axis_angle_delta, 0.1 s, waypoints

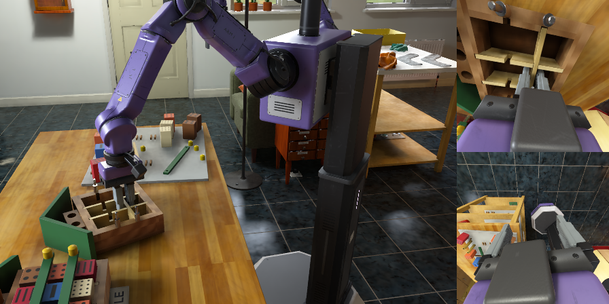R 529 -244 278, 0 0 -100, -62 -79 0, 94. L 260 626 44, 0 0 -100, -46 -89 0, 16. Base. Camera -406 1239 596, 47 -78 -42, -86 -52 0

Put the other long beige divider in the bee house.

right position: 0.0 0.0 -0.1
left position: 0.5 -0.8 4.0; rotation: -0.66 -0.33 0.68 0.4
base: 0.0 0.0 0.0
